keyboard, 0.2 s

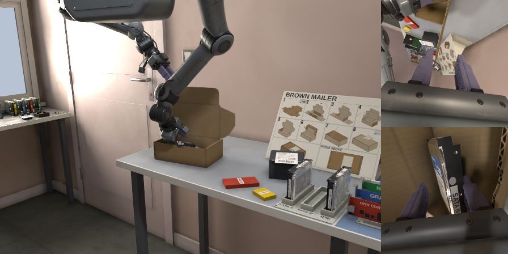R -55 440 1478, 33 73 59, -36 68 -64, 60. L -90 182 1611, 58 70 -41, 49 11 87, 40. Base. Camera 1307, -1 25 97, 100 3 0

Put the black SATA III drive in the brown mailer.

R> d1 f3 w1 k2 j1 z15
